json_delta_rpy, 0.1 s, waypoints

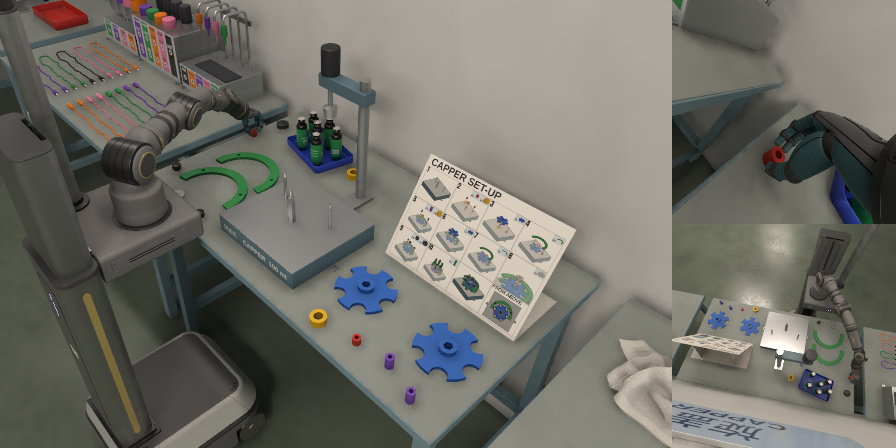R 648 334 21, 11 2 -99, 98 18 11, 24, tips 13 22 105, 20 58 105, 5 58 105. Base. Camera -375 -1205 1082, 53 57 -63, 74 -68 1

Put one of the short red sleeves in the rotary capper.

{"arm": {"position": {"x": -0.4, "y": -0.1, "z": -2.7}, "rotation": {"roll": 0.1, "pitch": 0.0, "yaw": -0.5}, "grip": 0.16, "thumb": {"thumb_x": 0.1, "thumb_y": 5.5, "thumb_z": 0.0}, "index": {"index_x": 0.0, "index_y": -6.2, "index_z": 0.0}, "middle": {"middle_x": 0.0, "middle_y": -6.2, "middle_z": 0.0}}, "base": {"forward": 0.6, "left": 0.5, "turn_left": 0.0}}
